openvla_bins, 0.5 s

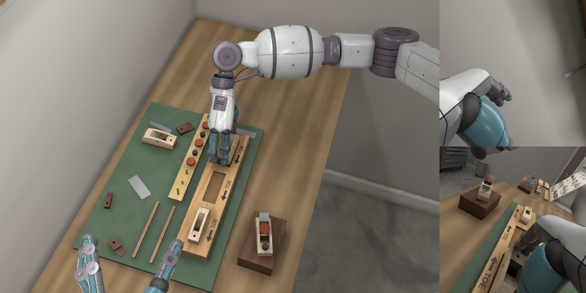R 21 -7 1304, 9 66 74, -30 73 -61, 96, tips 22 2 153, 29 119 156, 6 117 155. L -143 165 743, 5 -90 43, 100 4 -3, 119, tips 22 14 152, 30 -130 154, 6 -130 154. Base. Camera 1130, 1 -58 -81

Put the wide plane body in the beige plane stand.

130 133 132 140 117 135 174 128 128 128 128 128 128 128 128 128 128 128 128 128 128 128 255 128 128 128 128 128 128 128 128 128 128 128 128
